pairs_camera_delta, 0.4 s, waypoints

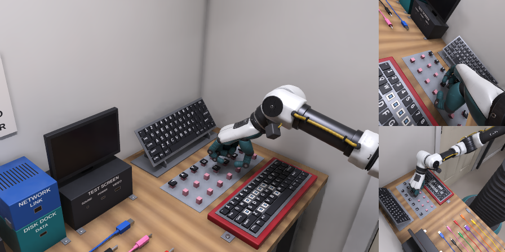R 100 101 882, -7 87 49, -96 -20 20, 14, tips 18 27 106, 18 67 108, 6 44 74, -10 41 66, -21 39 60. Base. Camera 1360, 5 -87 -49

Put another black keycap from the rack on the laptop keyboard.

position x=-22 y=-3 z=+27 rotation rx=-1.1 ry=+15.7 rz=+7.7 grip=-1 thumb thumb_x=+0 thumb_y=+0 thumb_z=+0 index index_x=+0 index_y=+0 index_z=-1 middle middle_x=+0 middle_y=+0 middle_z=+0 ring ring_x=+0 ring_y=+0 ring_z=+0 little little_x=+0 little_y=+0 little_z=+0 | base forward=+0 left=+0 turn_left=+0.0
